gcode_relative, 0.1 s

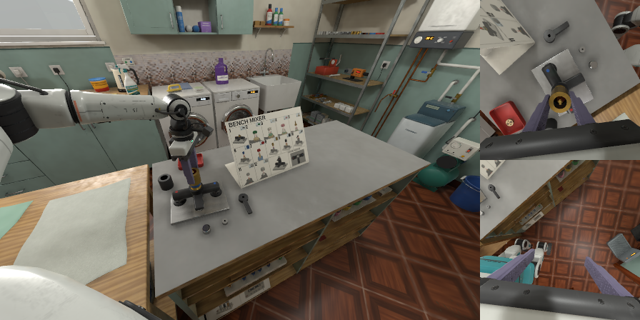R 290 -332 431, 0 0 -100, 0 -100 0, 128. L 489 361 138, 0 0 -100, -95 -32 0, 48. Base. Head 22 38. Camera 150 33 553, 73 30 -61, 38 -93 0

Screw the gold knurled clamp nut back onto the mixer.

T2 G91 G1 X0.1 Y0.0 Z-2.8 A0.0 B0.0 C0.0 S37.0
